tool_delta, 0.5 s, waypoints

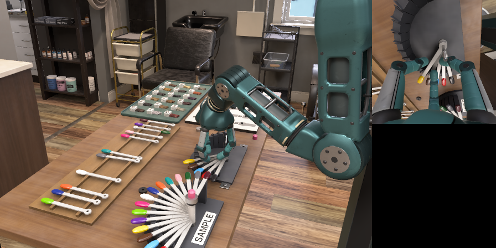R 70 457 807, -4 100 6, 37 7 -93, 27, tips 0 -23 152, 19 11 152, -18 10 152. Base. Camera 1401, 0 42 91, 100 0 0

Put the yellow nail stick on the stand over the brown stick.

R495484481500500504482t500508497i490494495m509495496 B500500500
